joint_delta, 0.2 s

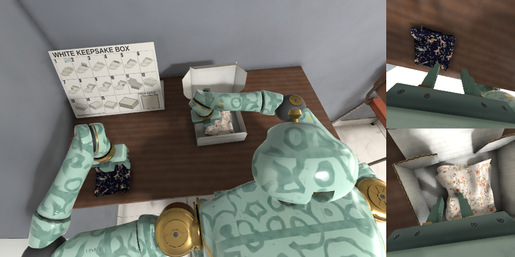R joints 110 -10 -91 72 -141 121 41, 546 88 32, 17 -17 -97, -3 -99 17, 34. L joints 128 99 -85 129 -133 142 -23, 360 437 125, 0 0 -100, 0 -100 0, 50. Torso joints 139. Base. Camera 108 195 764, 50 -4 -87, -13 -99 -2

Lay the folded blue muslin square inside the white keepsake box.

R495503511504501491506510
